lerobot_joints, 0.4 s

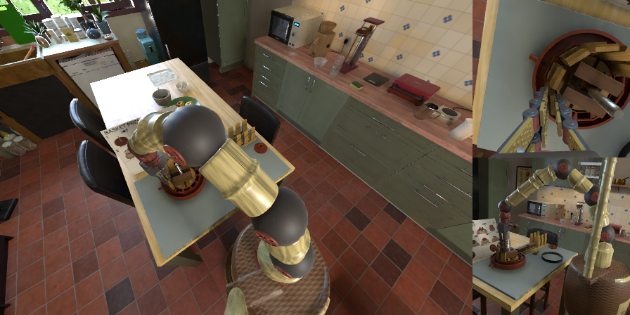R joints -38 23 23 86 0 47 3, 519 380 161, 0 0 -100, 57 -82 0, 9. Torso joints 356. Base. Camera 46 174 911, 53 -19 -82, -33 -94 1
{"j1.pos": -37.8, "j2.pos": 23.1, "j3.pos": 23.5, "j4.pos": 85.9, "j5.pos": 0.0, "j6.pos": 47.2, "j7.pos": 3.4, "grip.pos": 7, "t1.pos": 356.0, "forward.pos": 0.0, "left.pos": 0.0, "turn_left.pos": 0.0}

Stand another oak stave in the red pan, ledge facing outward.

{"j1.pos": -37.8, "j2.pos": 23.0, "j3.pos": 23.5, "j4.pos": 86.0, "j5.pos": 0.0, "j6.pos": 47.1, "j7.pos": 3.3, "grip.pos": 14, "t1.pos": 356.0, "forward.pos": 0.0, "left.pos": 0.1, "turn_left.pos": 0.0}
